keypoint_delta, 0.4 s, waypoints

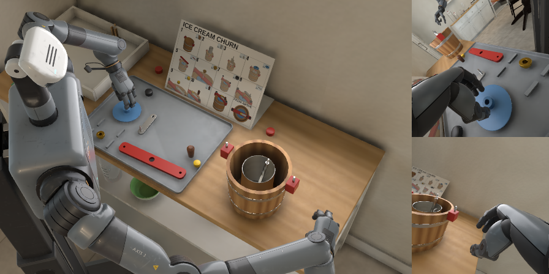R 283 1330 682, -7 87 48, 52 -38 76, 39, tips 17 19 124, 26 75 125, 6 75 124, -13 40 67. L -355 1505 1331, -1 100 0, -65 -1 76, 37, tips 17 -20 124, 26 -73 125, 6 -73 125, -13 -40 67. Base. Camera 1572, -2 79 61, 100 2 0

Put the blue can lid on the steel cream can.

R500500500498501497502498504t500500500i500500500m500500500r500500500 L504525497507501494494501508t500495500i500505500m500505500r500500500 B500500500
